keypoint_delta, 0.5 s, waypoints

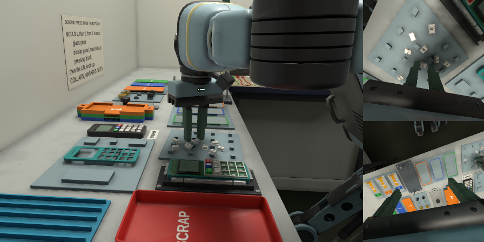R 130 -71 915, 0 100 0, -15 0 -99, 110. L 33 223 600, 0 100 0, -91 0 -42, 22. Base. Camera 250, 1 31 95, 100 -2 0

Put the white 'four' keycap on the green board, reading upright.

R500500500 L500505500500500499500500499 B500500500
